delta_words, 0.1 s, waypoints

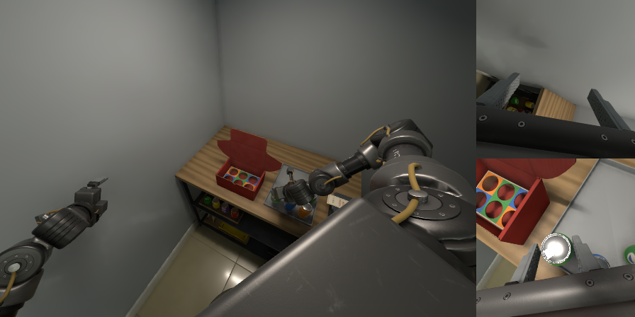R 195 687 446, -14 82 56, 97 0 25, 52. L -491 523 321, -30 55 78, 18 -77 61, 110. Base. Head -31 46. Camera 814, 0 72 69, 100 0 0

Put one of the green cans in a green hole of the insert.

R left 27 up 62 away 23 tipaway 0 close 6 L near 2 tipaway 0 B500500500 E501500
